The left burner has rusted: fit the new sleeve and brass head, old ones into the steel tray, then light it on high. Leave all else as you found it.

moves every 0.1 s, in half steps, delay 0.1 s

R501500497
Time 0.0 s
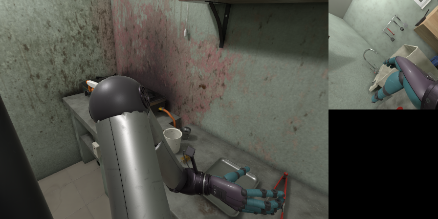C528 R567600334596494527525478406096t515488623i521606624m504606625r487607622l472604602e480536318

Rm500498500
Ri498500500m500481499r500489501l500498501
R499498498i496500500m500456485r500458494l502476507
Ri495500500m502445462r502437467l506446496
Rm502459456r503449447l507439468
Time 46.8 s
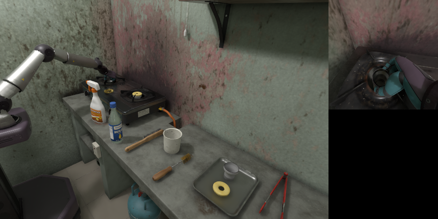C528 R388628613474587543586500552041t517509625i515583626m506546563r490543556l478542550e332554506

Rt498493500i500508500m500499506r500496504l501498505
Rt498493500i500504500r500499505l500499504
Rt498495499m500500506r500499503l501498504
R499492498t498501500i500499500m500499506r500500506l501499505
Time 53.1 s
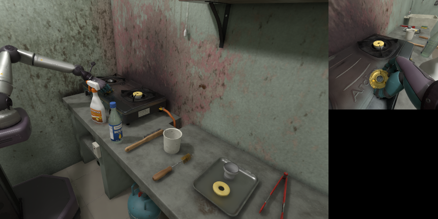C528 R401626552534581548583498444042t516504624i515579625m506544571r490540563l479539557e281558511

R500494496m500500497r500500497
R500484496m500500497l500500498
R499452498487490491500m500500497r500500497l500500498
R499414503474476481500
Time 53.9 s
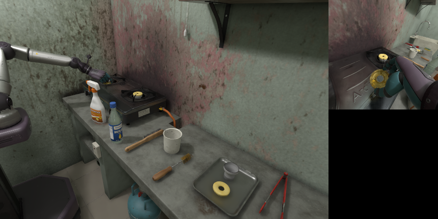C528 R401606553538585536591471471041t515506625i515579625m506544565r490541558l479540552e277550504

R500424507453450463500
R501450509453454459500
R499476513451458455500r500502499l500501499
R499490513451460453500
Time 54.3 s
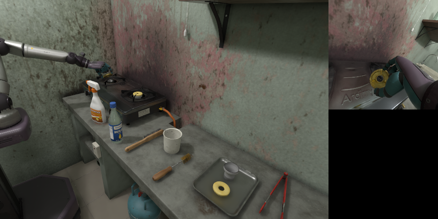C528 R402596554549584524585448509042t515506625i515579625m506545563r490542556l478541551e275547501

R499496513451462453500
R500498512451464453500
R499500513451464453500
R499502510450464451500
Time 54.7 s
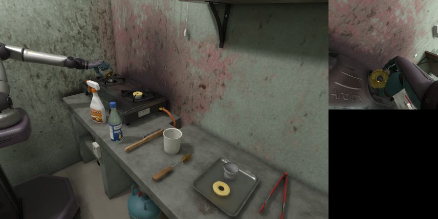C528 R403595556567573513562435543042t515506625i515579625m506545563r490543556l478541551e271556506

R499506510450462451500
R501506509450462451500
R501508509451464453500
R501508509450464454500
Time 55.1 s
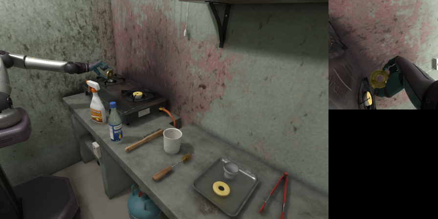C528 R403595558583554511531439573042t515506625i515579625m506545563r490543556l478541551e269570512

R501514509448466452500e505602535
R500520512448466452500e511610533
R498548515447472453500e511634529
R494580520442480454500
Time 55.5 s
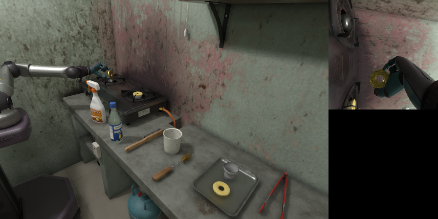C528 R404598561593533514500461592042t516506625i515579625m506545563r490543556l478541551e270588517

R490612525440486453500
R488624526440490453500e496678486
R490602518455494467500e497640481
R495566508e501590483
